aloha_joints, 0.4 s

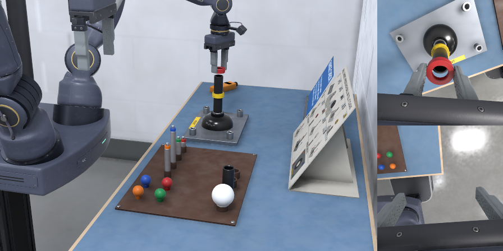R joints -6 2 -11 70 -20 105 -11, 366 -375 1229, 0 0 -100, 0 -100 0, 110. L joints 23 22 -2 82 -18 68 -48, 452 452 988, 0 0 -100, -48 -88 0, 41. Torso joints 501. Base. Camera 774 -1291 1482, -22 90 -37, 97 24 1
[0.402, 0.386, -0.042, 1.434, -0.322, 1.184, -0.844, 0.37, -0.100, 0.028, -0.193, 1.223, -0.356, 1.841, -0.197, 1.00, 0.501, 0.000, 0.000, 0.000]

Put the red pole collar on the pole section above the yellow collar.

[0.401, 0.387, -0.043, 1.438, -0.326, 1.178, -0.841, 0.26, -0.100, 0.027, -0.192, 1.224, -0.357, 1.841, -0.197, 1.00, 0.501, 0.000, 0.000, 0.000]
